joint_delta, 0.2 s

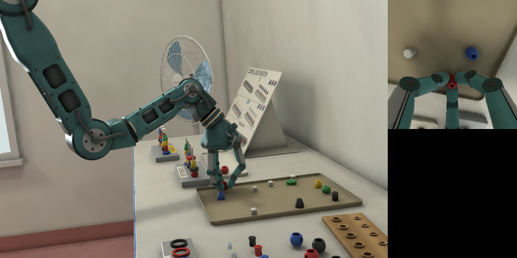R joints -13 15 97 -22 -79 -147, 513 57 809, 0 0 -100, -92 38 0, 12, tips 0 -14 152, 12 7 152, -13 7 152. Torso joints 661. Base. Camera 182 -1030 1163, 23 96 -18, 96 -25 -9

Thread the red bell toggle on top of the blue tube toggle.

R486518552501433477488t500508496i490494494m511494494 B500500500
